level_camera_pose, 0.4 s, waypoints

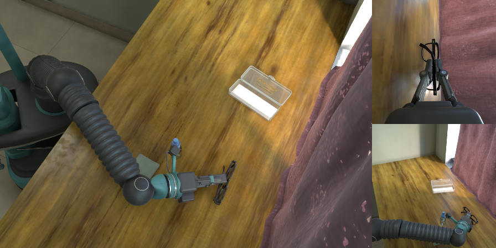R 103 1057 420, 92 31 25, 35 -93 -15, 6. Camera 1098, 1 87 49, 100 -1 0
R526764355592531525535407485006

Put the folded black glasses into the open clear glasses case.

R527763355592532523536408482004
